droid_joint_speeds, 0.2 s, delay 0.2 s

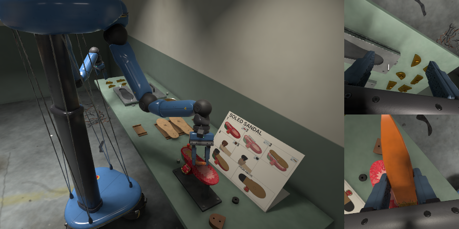R joints 101 30 82 -21 -94 -133, -109 -773 1038, -40 -21 -89, -45 89 0, 42. L joints 17 6 115 0 -103 -28, 492 342 1007, 28 9 -95, 17 97 14, 94. Torso joints 786. Base. Camera -746 -951 1641, 77 38 -51, 46 -89 4

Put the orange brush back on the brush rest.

[0.04, 0.22, -0.35, 0.01, 0.14, 0.01, 0.65, 0.00, 0.00, 0.00, 0.00, 0.00, 0.00, 0.00, 0.000, 0.000, 0.000, 0.00]
